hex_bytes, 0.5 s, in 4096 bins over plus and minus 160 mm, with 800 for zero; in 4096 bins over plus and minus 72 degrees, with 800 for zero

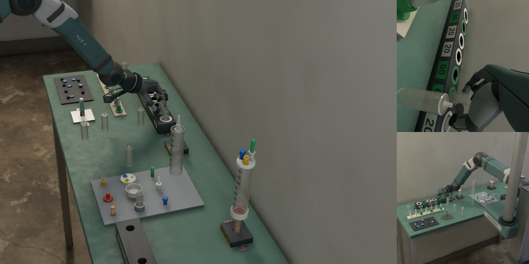R -57 928 1516, 65 74 -17, 31 -5 95, 13, tips 18 27 106, 18 66 108, 6 44 65. Base. Camera 980, 3 56 83, 100 -6 0

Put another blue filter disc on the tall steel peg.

76F80975C800800800D848008008007F48107FD8007FE863800800800
